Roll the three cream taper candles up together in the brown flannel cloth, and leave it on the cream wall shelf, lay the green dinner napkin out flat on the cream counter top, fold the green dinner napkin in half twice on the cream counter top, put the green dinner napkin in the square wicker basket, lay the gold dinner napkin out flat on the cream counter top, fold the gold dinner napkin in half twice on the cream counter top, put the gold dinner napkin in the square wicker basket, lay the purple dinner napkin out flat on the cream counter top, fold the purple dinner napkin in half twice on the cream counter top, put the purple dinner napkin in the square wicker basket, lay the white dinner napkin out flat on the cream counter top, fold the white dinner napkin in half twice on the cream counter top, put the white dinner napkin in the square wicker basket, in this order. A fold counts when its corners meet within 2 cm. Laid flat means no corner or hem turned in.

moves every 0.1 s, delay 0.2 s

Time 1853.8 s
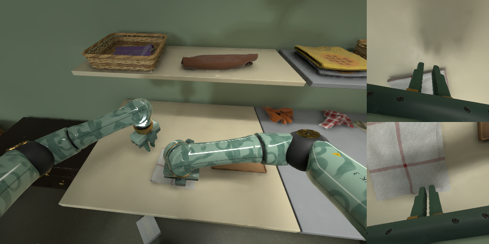C546 R497641309502599515599500489007e565573295 L460637340500600501558499582013e402582296 E506546

R512500498 L497500486500481499500
R510500499 L497500484500481500500
R509501499499500500500 L498500484500482500500
R509503500 L498499484500482499500e491503492
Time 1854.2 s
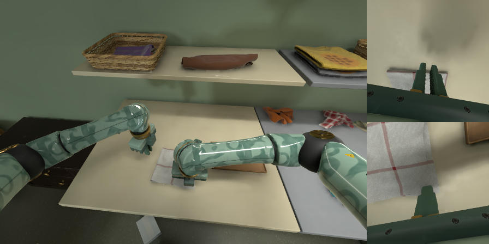C546 R503641308501599514599500489000e572573294 L458637335501600502532497595010e398582294 E506546

R508504500499500500500 L498499484501481499500
R508504500498500500500 L497500484501481500490
R507504499 L498500485500481500500
R505504499499501500500 L498500486500481499500
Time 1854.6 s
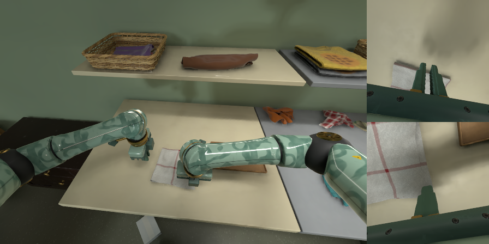C546 R506642308501599512599500489000e575573293 L457637328501600504504496600010e394583291 E506546

R503503500 L498500489500482499500
R502501500 L499500491500483499500
L500500492500482499500
L501500493500482499500
